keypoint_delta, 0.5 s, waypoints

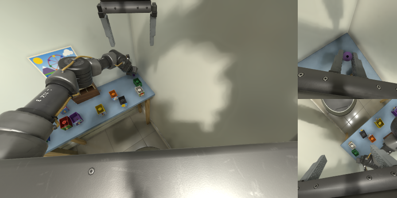R -52 156 317, 0 100 0, -100 0 -6, 110. L -132 583 651, 13 83 55, 97 0 -23, 22. Base. Camera 636, 0 84 55, 100 0 0

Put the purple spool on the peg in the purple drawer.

R499500500501500499501500499 L354472353521502481535502494 B500500500
